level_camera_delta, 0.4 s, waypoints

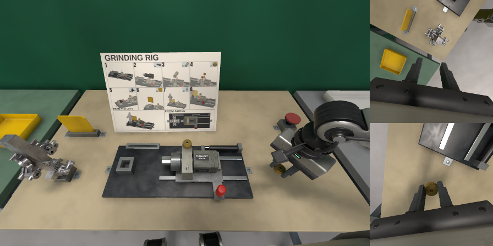R 275 413 175, 0 100 1, -56 0 83, 27. L -438 141 203, 0 100 0, 27 0 -96, 40. Base. Head -5 50. Camera 503, 0 77 64, 100 0 0

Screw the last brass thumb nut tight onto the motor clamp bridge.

R423466498500414500490 L500500500 B500500500 E501500
